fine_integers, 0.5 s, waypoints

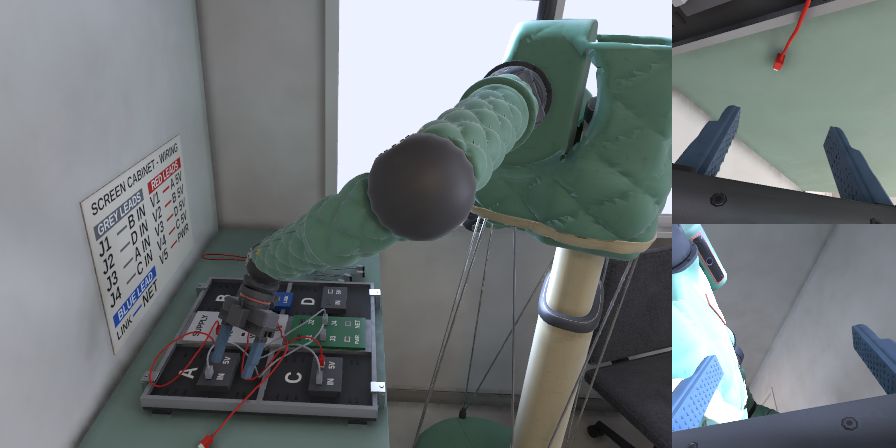R 245 -188 1178, 20 47 86, 98 -15 -14, 110. L 426 713 1022, 5 56 -83, -100 10 0, 72. Base. Camera -108 1272 1664, 44 -80 -41, -88 -48 1
24460,-18782,117830,-5431,-2579,-16386,11000,42580,71321,102239,-17806,19621,5454,7195,0,0,0

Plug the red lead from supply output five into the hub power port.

24432,-18780,117826,-5417,-2576,-16388,11000,42422,71477,100214,-17559,19517,5704,7195,-1,1,1
